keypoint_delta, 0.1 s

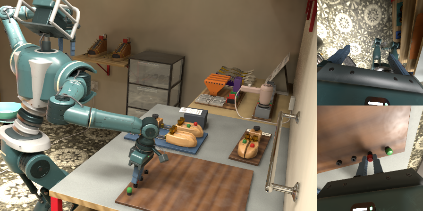R -30 684 1172, -17 98 6, -39 -1 -92, 17. L -473 412 2006, 0 100 0, 70 0 -72, 110. Base. Camera 728, 2 32 95, 100 -7 0

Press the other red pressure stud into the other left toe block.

R509468517497500493504501509 L500500500
